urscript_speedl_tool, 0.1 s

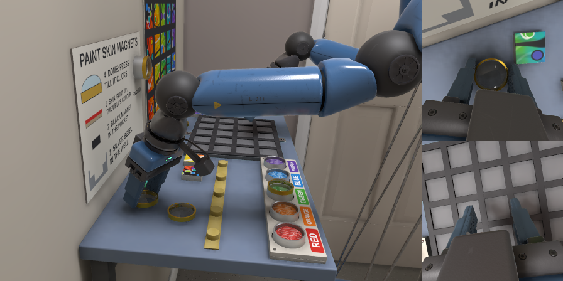R 121 288 962, -52 85 5, 9 0 100, 53. L -117 342 589, -32 92 22, 55 0 83, 50. Base. Camera 362, 1 36 93, 100 -4 0

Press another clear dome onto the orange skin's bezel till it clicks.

speedl(in_tool([0.000, 0.000, 0.000, 0.00, 0.00, 0.00]), a=5) # right
rq_move(112) # right
speedl(in_tool([0.012, 0.015, -0.116, 0.01, 0.00, -0.04]), a=5) # left
rq_move(146) # left
set_base([0.000, 0.000, 0.00])
